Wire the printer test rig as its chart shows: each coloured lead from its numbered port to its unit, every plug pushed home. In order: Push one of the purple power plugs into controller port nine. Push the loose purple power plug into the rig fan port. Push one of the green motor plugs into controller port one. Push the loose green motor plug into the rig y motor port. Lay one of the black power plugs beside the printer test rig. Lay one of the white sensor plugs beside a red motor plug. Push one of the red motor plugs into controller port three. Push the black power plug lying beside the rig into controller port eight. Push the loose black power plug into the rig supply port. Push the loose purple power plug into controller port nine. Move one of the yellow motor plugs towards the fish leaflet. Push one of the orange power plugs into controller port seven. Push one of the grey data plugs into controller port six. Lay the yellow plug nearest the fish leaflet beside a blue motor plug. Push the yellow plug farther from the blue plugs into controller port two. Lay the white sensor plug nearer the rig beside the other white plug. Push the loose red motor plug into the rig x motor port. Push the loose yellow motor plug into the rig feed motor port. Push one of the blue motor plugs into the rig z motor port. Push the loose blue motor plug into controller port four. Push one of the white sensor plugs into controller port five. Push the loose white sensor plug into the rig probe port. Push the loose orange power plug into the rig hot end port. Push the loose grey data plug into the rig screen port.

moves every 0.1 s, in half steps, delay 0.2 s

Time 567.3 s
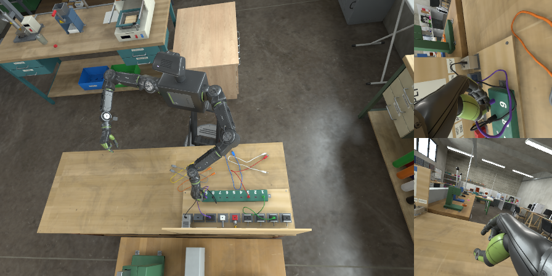C563 R293816397531579447475453415021t515522624i515572625m506543574r490540566l479539559e288775517 L441853322559577477564473572000t518461624i523449624m506450626r490458559l478459554e490780386

Lr500500499l500499499
Lt498492497i500500499m500503497r500500501l501500501
L502498502t497503500i501491501m500492499r500501505l501501504
Lt496511500i501486501m500484500r500501504l500501503
Lt496513501i501486501m500485500r500503504l501502503
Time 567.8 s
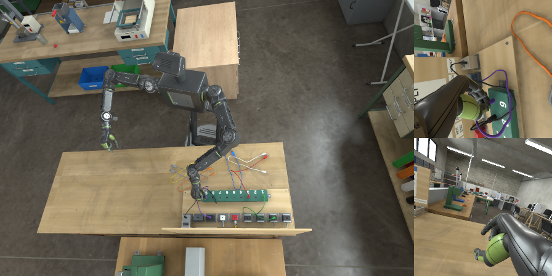C563 R293816397531579447475453415021t515522624i515572625m506543574r490540566l479539559e288775517 L441853322559577477564474573000t519461624i523448624m506449626r490458559l479459553e490780386

Li500492500r500502503l500501503
Lt500504500m500498500r500501503
Ll500500502
Lr500499501
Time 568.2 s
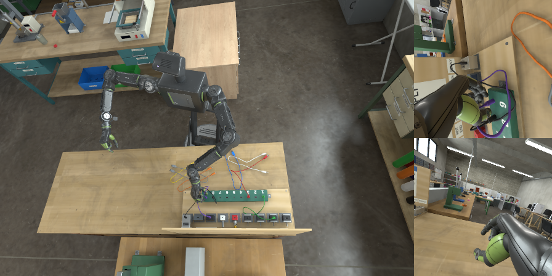C563 R293816397531579447475453415021t515522624i515572625m506543574r490540566l479539559e288775517 L441853322559578477564474572025t515473624i524434625m506433625r490461565l479461558e490780386

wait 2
L499494506
L492488511
L482478519
L474470525
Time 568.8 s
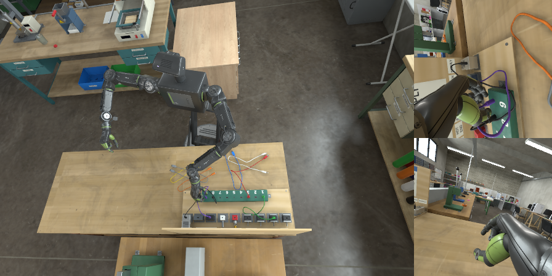C563 R293816397531579447475453415021t515522624i515572625m506543574r490540566l479539559e288775517 L440852323559578477564474573024t515473624i524433625m506434625r490460566l479461559e490779386

L477462524
L482456519499498504500
L491448512501492515500
L501446506503486527500e531476510
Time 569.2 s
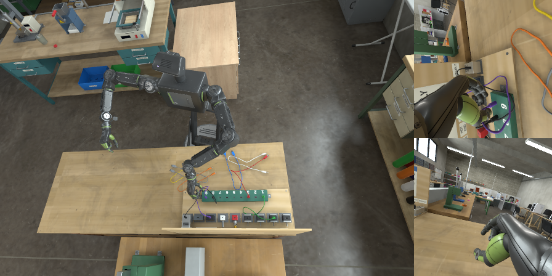C563 R293816397531579447475453415021t515522624i515572625m506543574r490540566l479539559e288775517 L435846327558578477564474573024t515473624i524433625m506434625r490460566l479461559e489777386

L510444502503484533500
L518446504503484535500
L529454508503486535500
L540462512501486535500
